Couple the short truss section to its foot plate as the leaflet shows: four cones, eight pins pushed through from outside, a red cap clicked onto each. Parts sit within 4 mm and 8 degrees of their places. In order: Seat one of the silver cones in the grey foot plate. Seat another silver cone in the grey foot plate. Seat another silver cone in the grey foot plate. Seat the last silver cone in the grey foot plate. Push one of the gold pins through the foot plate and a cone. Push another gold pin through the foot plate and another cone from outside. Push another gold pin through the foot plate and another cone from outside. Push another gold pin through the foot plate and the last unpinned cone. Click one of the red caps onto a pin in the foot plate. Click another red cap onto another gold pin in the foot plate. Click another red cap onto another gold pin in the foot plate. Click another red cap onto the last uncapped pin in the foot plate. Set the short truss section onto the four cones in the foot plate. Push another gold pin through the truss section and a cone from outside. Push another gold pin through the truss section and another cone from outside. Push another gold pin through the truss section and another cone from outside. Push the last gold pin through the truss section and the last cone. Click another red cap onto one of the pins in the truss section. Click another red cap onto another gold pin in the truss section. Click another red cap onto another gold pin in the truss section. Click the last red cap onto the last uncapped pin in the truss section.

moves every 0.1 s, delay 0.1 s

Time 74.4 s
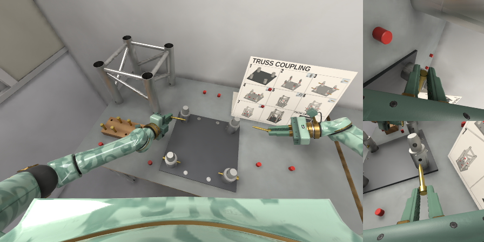C557 R596644327417550524529503596014e621577257 L484644348548541578511409541015e403598266 E500557

R481514508503497499500
R480506506
R483502504
R491500502
R497499501
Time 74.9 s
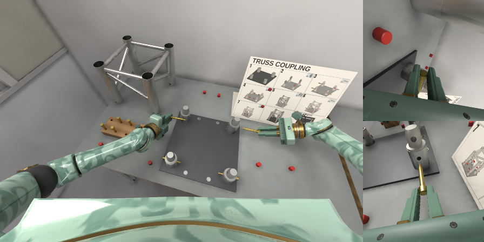C557 R588648330417550523526500596014e617581259 L484644348548541578511409541015e403598266 E500557

hold
hold
L493501503
L486502508500501500500
L481503513500502499500
L480504516500502499500
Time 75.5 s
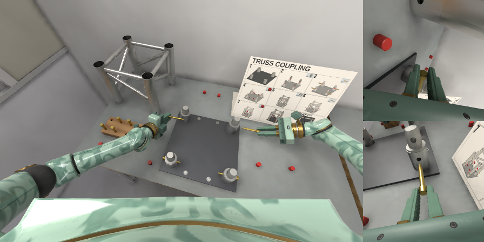C557 R588648330417550523526500596014e617581259 L480644351548541577512409541015e401597266 E500557

L486507519
L494508520500501500500
L501507517e510498513
L503505513e509498512
L502503507
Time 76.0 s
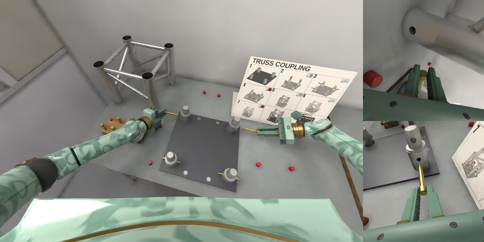C557 R588648330417550523526500596014e617581259 L476648361550541576512409540015e404596271 E500557

hold
hold
hold
R496500500501500501500 L502499500
R493500501501500502500 L505499499
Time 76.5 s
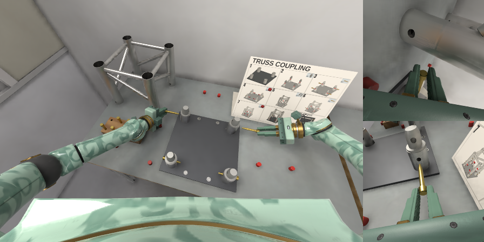C557 R588648330416550523526500596014e617581259 L477649362550541576512409541015e405596272 E500557

R491499502 L508499498
R491499502500500501500 L509499497
R491499502 L510499497
R491499502 L511500497
R490499503 L511500497
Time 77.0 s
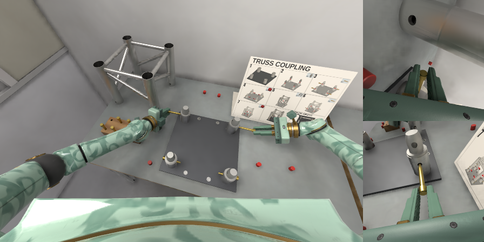C557 R583648332416548523526500596014e616582259 L482649361550541576512409540015e407597273 E500557

R489500503 L510500496
R490499502 L505499498
R491499502
R494499501
hold
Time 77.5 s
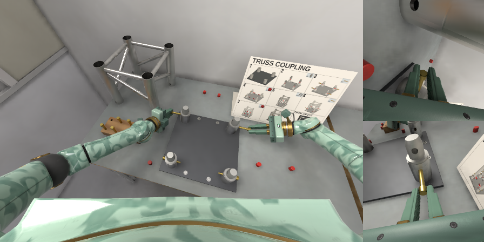C557 R578648333416548523526500596014e616583259 L484649360550541576512409540015e409597273 E500557

hold
hold
R494499501 L506499498
R488499503 L512500496
R485500504 L516500495
R485500504 L515500495
